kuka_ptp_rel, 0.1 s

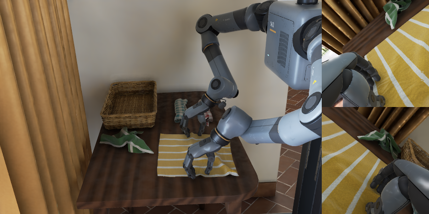R joints 63 58 -117 130 2 -73 124, 396 -105 17, 1 0 -100, 100 -6 1, 29, tips 15 22 124, 25 68 125, 6 68 125, -14 67 121. L joints 35 71 -90 130 -4 -59 99, 408 157 17, 0 -1 -100, -100 7 -1, 30, tips 15 -22 124, 25 -68 125, 6 -68 125, -15 -69 121. Torso joints 658. Base. Camera 538 1063 648, -1 -92 -40, -100 3 -4

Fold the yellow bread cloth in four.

R: GRIP(23.6)
R: SET_thumb({thumb_x -0.3, thumb_y -3.5, thumb_z 0.1})
R: SET_index({index_x -0.1, index_y -1.3, index_z 0.0})
R: SET_middle({middle_x 0.0, middle_y -1.3, middle_z 0.0})
R: SET_ring({ring_x 0.1, ring_y -1.4, ring_z 0.0})
L: GRIP(23.5)
L: SET_thumb({thumb_x 0.6, thumb_y 4.9, thumb_z 0.0})
L: SET_index({index_x -0.3, index_y 3.3, index_z -0.1})
L: SET_middle({middle_x 0.0, middle_y 1.5, middle_z 0.1})
L: SET_ring({ring_x 0.1, ring_y 1.2, ring_z 0.0})
